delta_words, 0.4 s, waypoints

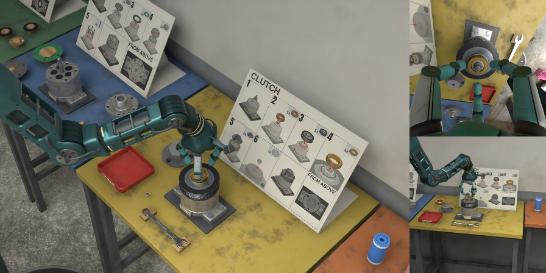R -14 1186 1027, 0 100 0, -90 0 -44, 54, tips 0 -35 152, 30 18 152, -31 18 152. Camera 2177, 0 72 69, 100 0 0

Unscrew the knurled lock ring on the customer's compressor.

R down 28 cw 5 close 4t500502500i498499500m502499500
